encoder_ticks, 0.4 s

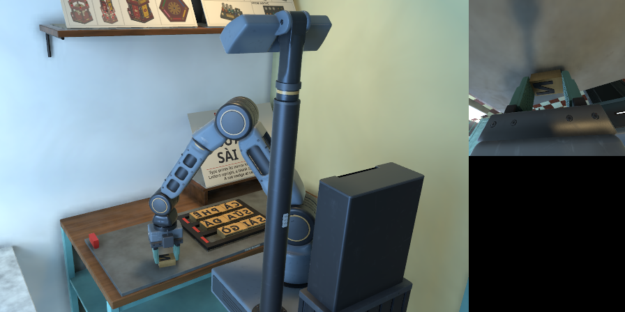R joints -44 28 121 -1 32 56, 339 265 38, 0 -1 -100, -21 -98 1, 50. Torso joints 489. Base. Camera -711 695 790, 79 -50 -35, -52 -85 4
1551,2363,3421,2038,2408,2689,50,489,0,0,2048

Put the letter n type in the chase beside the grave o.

1553,2349,3423,2039,2421,2688,40,489,0,0,2048
